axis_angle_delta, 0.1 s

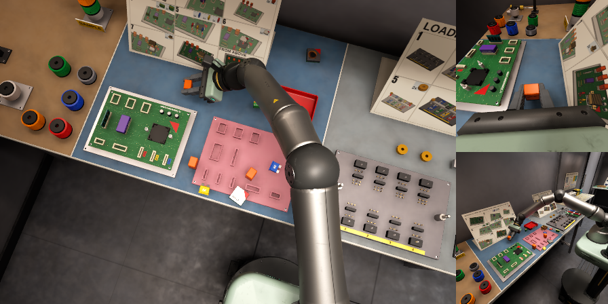R 574 507 35, -15 80 -59, 98 19 0, 27. Base. Camera 177 256 1048, 23 7 -97, 31 -95 0

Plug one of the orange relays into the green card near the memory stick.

position: -0.1 0.0 2.1; rotation: -0.58 0.61 0.53 0.1; gripper: 0.0
